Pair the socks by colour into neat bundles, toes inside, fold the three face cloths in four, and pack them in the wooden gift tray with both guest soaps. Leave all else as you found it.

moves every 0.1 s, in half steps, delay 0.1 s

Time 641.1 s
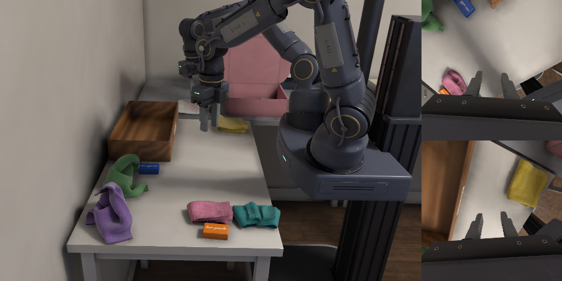C525 R491613585511599500588490546035e542542636 L501612508500600500564500577038e555510471

R500494490499494504500
hold
hold
hold
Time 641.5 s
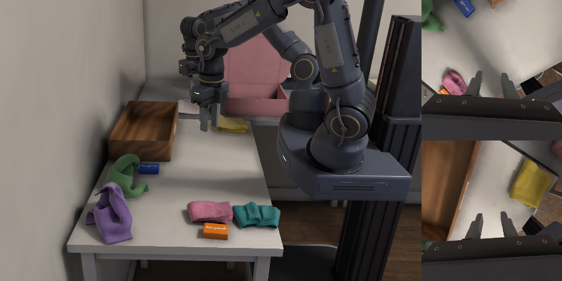C525 R490612583508600500586493550035e542541635 L501612508500600500564500577038e555510471

L495500495502498502503
L485500491502492502504
L471502482502486502500
L458506477501480504506
L445514471501474506500
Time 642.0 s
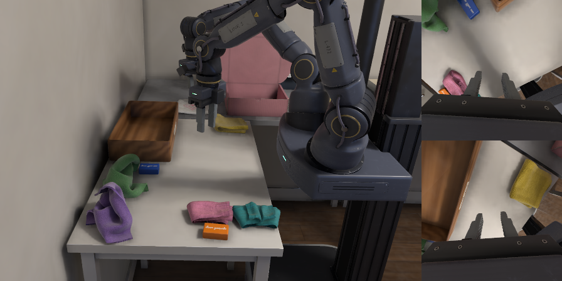C525 R491612583508600500586493550035e542541636 L497612506499600500560501580042e554511470

L437518467501470506500
L435522467503470507500
L437524467503470507504
L439528467503470507500
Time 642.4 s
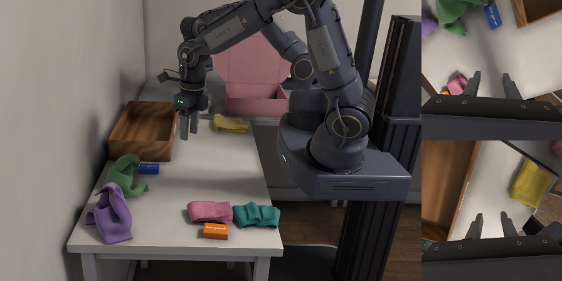C525 R490612583508600500586493550035e542541636 L484616500495600501543502590044e547514472

L439532469503470507500
L438538471503472507500
L444540474501474506500
L448546475501474506500
